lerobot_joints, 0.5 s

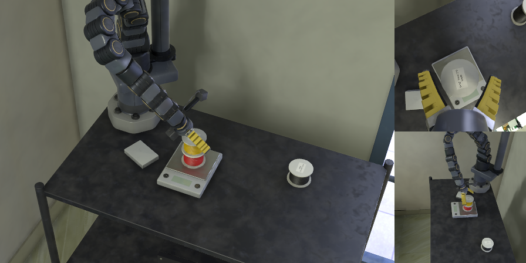R joints 4 12 26 34 -45 9 92, 267 85 117, -12 50 -86, 97 22 0, 80. Camera 1449 -421 1368, -66 29 -69, 38 93 2
{"j1.pos": 3.6, "j2.pos": 11.8, "j3.pos": 25.8, "j4.pos": 34.5, "j5.pos": -45.1, "j6.pos": 8.6, "j7.pos": 92.2, "grip.pos": 91}

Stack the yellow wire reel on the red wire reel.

{"j1.pos": 3.8, "j2.pos": 6.8, "j3.pos": 28.1, "j4.pos": 33.8, "j5.pos": -40.3, "j6.pos": 14.1, "j7.pos": 93.3, "grip.pos": 100}
